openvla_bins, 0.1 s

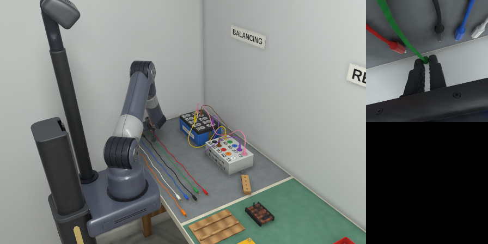R -209 30 1851, -37 17 91, -88 27 -40, 11. Base. Camera 966, -4 -87 -49

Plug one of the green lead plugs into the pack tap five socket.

133 114 119 124 119 120 0 128 128 128
